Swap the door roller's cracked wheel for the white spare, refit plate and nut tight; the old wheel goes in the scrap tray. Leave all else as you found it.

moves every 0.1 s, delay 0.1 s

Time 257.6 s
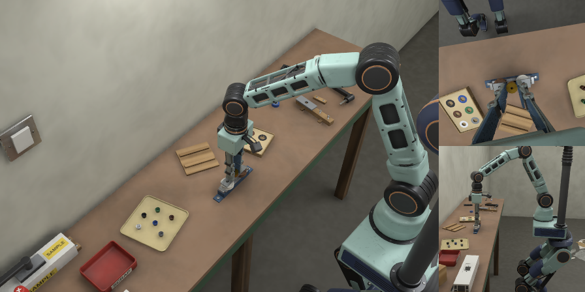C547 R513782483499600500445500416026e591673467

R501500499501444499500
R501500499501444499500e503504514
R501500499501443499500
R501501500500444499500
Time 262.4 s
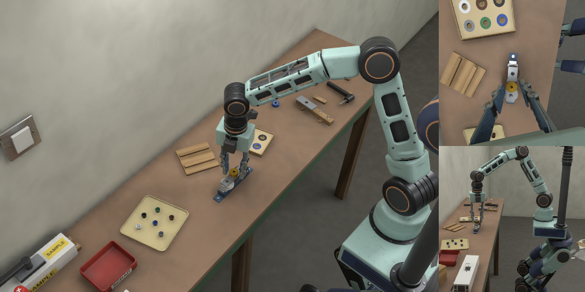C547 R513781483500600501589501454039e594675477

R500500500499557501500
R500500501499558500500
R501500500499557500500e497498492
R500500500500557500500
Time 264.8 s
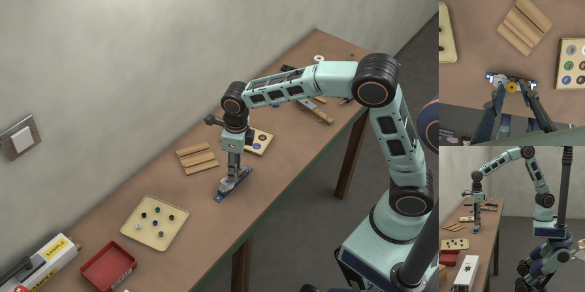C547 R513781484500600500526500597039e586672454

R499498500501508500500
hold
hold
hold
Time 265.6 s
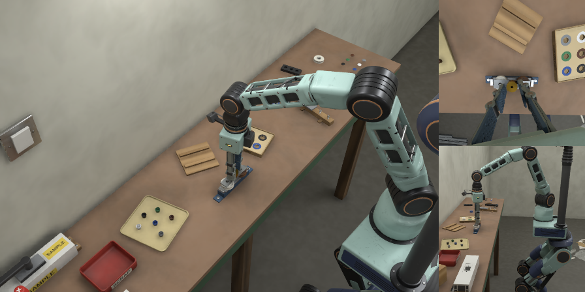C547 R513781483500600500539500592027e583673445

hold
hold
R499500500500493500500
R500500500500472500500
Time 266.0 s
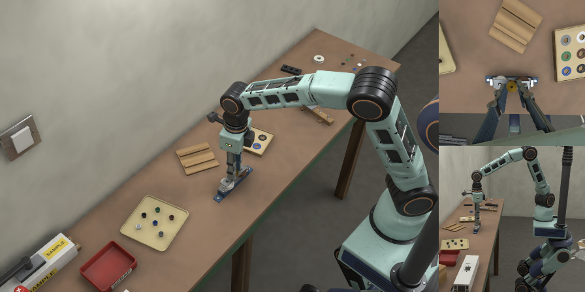C547 R513781483500600500539500592026e583673445

R500500500500452500500
R499500500500445500500
R499500500500444499500
R499500500500443499500
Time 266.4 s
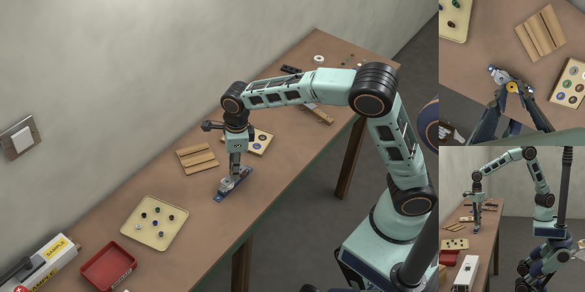C547 R513781483500600500480500598026e585673449

R500500500500444500500
R500500500500444500500
R500500499500444500500
R500500499500444500500
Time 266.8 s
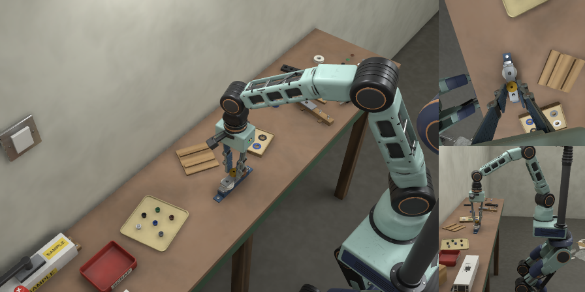C547 R513781484500600500413500548026e586672452

R500500499500444500500
R500500499500443500500
R500500499500444499500
R501500499500444499500
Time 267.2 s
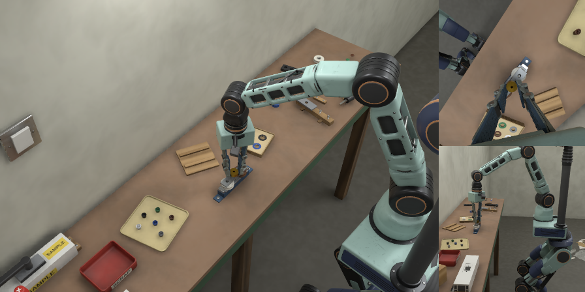C547 R513781484500600500406500466026e588672456

R501500499500443499500
R501500500500443499500
R501500500500443499500
R501500500500444499500
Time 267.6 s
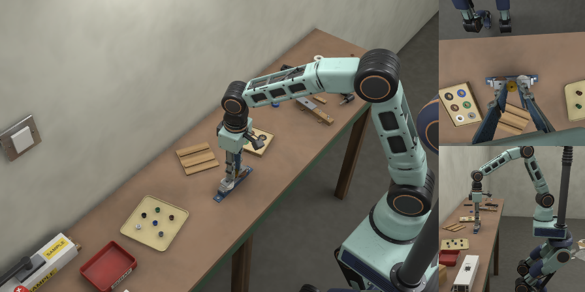C547 R513780483499600500454500411026e589672460

R501500500501444499500
R501500500501444499500
R501500500501443499500
R501500500501444499500
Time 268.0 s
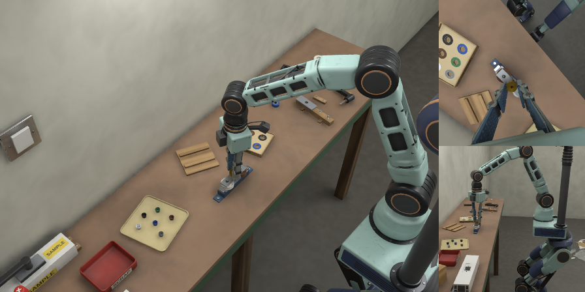C547 R513780483500600500546500411026e590672463

R501500501500444500500
R501500501500444500500
R501500501500444500500e502501505
R501499501500444499500
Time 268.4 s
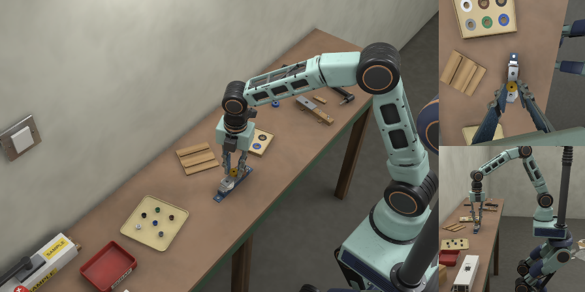C547 R513780483500600500597500477026e591673467

R500499501501443499500
R500500501501444500500
R500500501500444500500
R500500501500444499500
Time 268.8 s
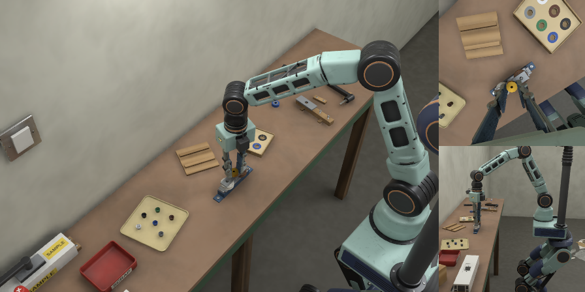C547 R513780483500600500581500558026e592673470

R500500501500447499500
R500500500500460500500e504506520
R500501500500472499500e508513537
R500502500500476499500e509524553
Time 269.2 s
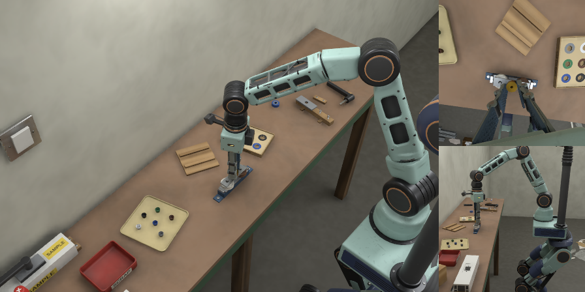C547 R513780483500600500526500597026e594675477

R501502499500476500500e509535562
R500501500499481500500e507536553
hold
R500501500499498500500
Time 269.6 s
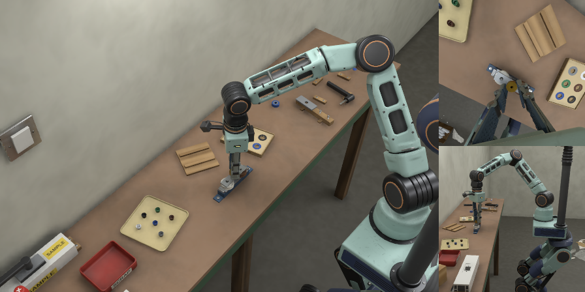C547 R513780483500600501489499599026e597687499

hold
hold
R500501500499504500513e500502502
R500501500499512500500
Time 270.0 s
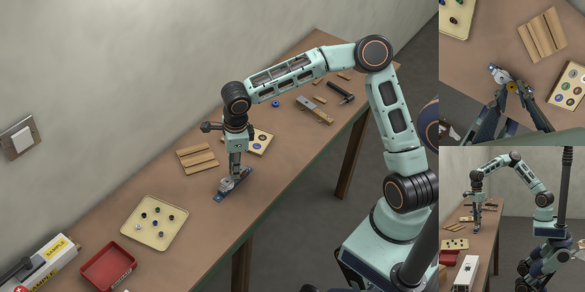C547 R513780484500600501485499599026e597688500

R500500500500530500500
R500499499500549500500
R500500499500557501500
R500500500500559501500
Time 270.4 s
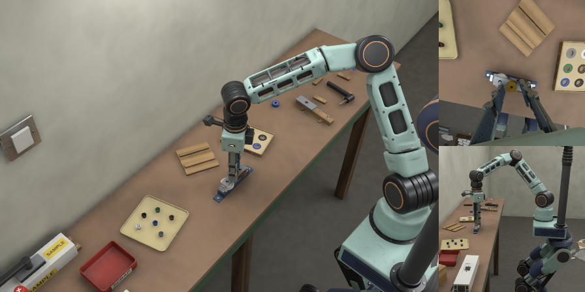C547 R513780483500600500529500596039e597685496

R500500500500560500500
R500500500500559500500
R500499500501559500500
R500499500501559500500e497492484
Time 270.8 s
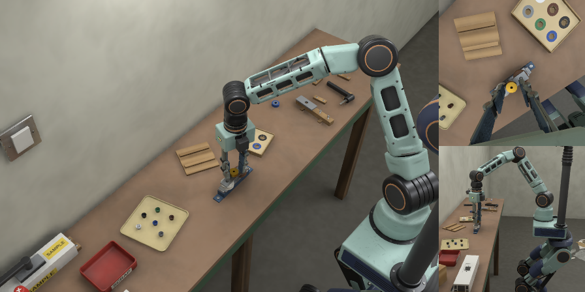C547 R513780483500600500588500547039e596679487

R499500500500559501500
R500500500500559501500
R500500500500559500500
R500500500500560500500
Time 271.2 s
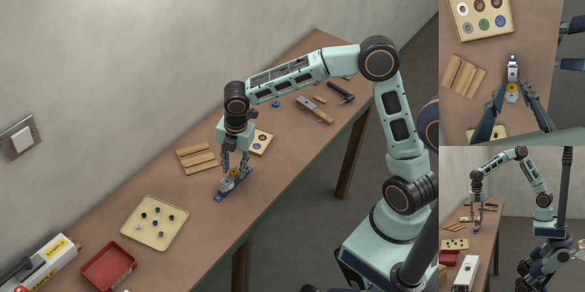C547 R513780484500600500587500451039e594676479

R500500500500560500500
R501500499500559500500
R500500500500559501500
R500500501500559501500
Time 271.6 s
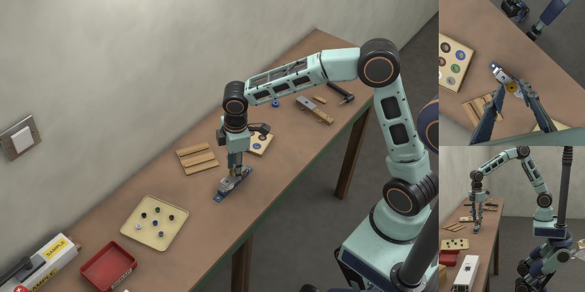C547 R513780483500600500516500401039e593674473

R500500500500559500500
R500500500500560500500
R500500500500558500500
R500500500500559500500
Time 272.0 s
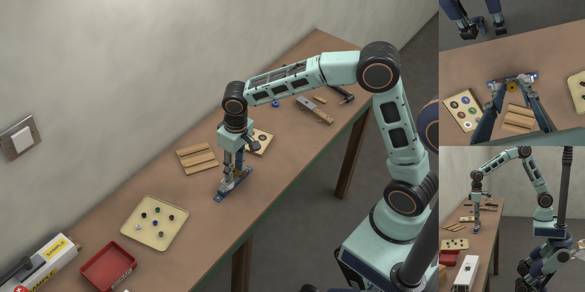C547 R513780484500600500432500426039e591673467

R500500500500559500500
R500500500500560501500
R500500500500560501500e499499494
R500500500500559500500
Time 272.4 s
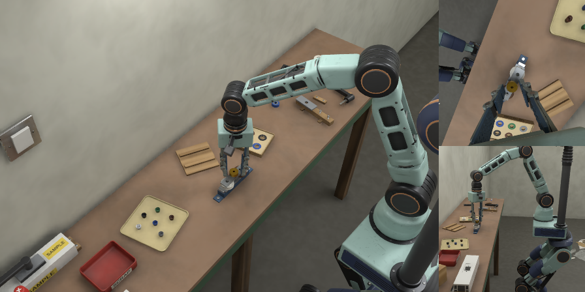C547 R513780484500600500400500495039e590672463

R500500500500559500500
R500500499500559500500
R500500500500559501500
R500500501500556500500
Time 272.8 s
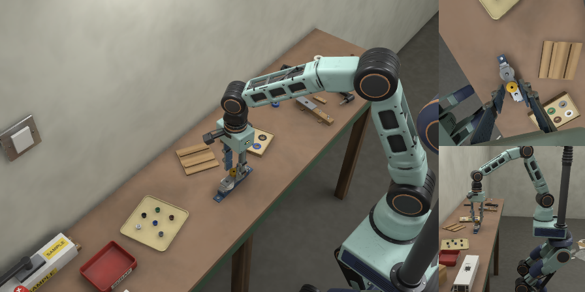C547 R513781483500600500434500575039e589672460

R500500500500541500500
R500500500501525500500
R500500500500518500500
R500500500500516500500
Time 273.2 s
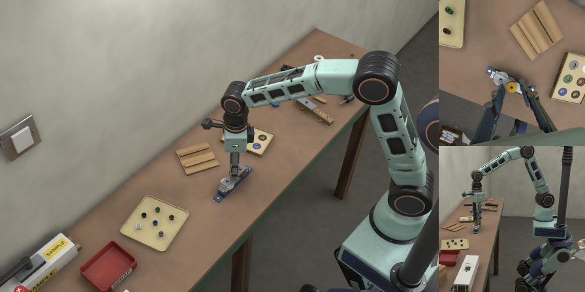C547 R513781484500600500500500600039e588672457

R500501500500516500500e497501493
R500500499500516500500e492502480
R500500499500515500500e487503470
R499499500500510500500e490503476
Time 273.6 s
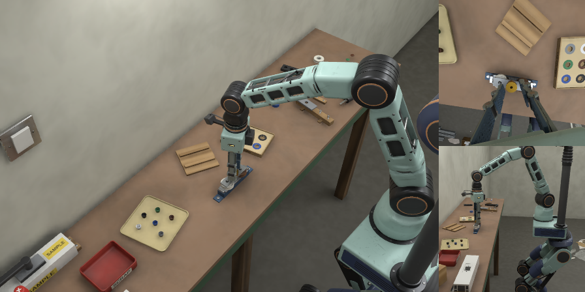C547 R513781484500600500528500596039e586672453

hold
hold
hold
R500500500501500500461
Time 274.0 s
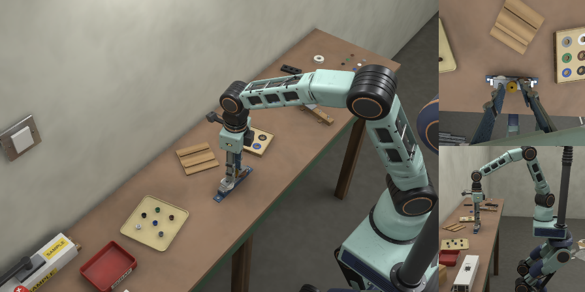C547 R513781484500600500537500593039e583673447

hold
R500500500500500500500
hold
hold
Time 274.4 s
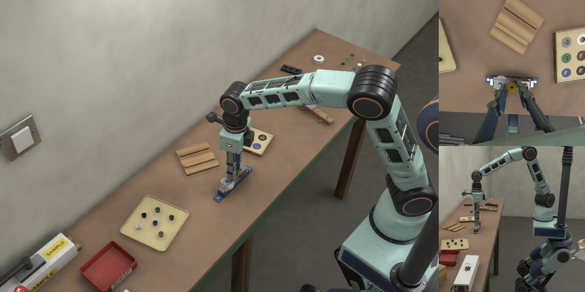C547 R513781483500600500537500593027e584673447

hold
R500500500500498500500
R500500500500481500500
R500500500500459500500
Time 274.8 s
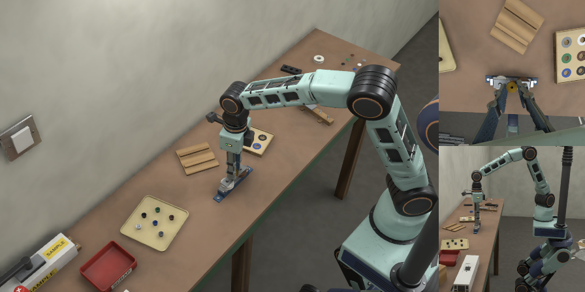C547 R513781483500600500536500593026e584673447

R500500500500447500500
R500500500500445500500
R500500500500444499500
R500500500500443499500
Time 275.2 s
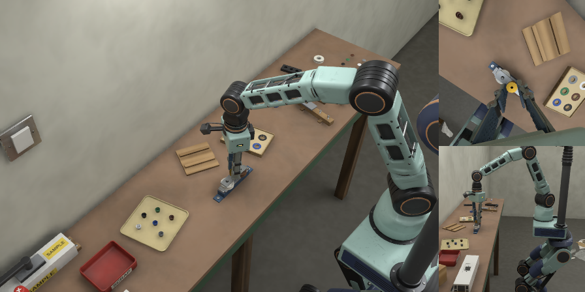C547 R513781483500600500466500594026e585672450

R500500500500444500500
R500500501500443500500
R500500501500443500500
R500499501500444500500
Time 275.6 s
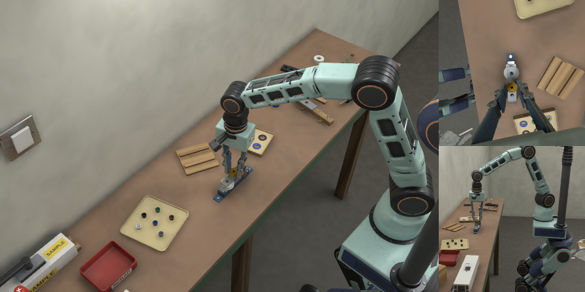C547 R513780483500600500406500535026e587672454

R500499500500444499500
R500499500500445500500
R500499501501445500500
R500499501501443499500
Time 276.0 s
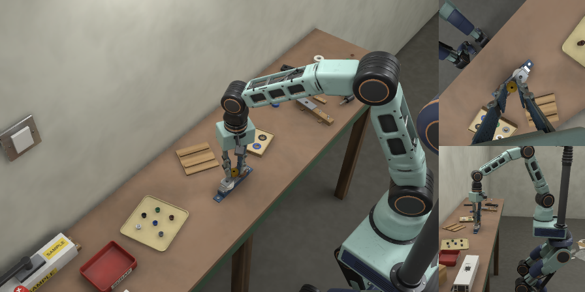C547 R513780483500600500411499454026e588672457

R500499501500444499500
R500499500501444499500
R500499500501444500500
R500499500500444500500
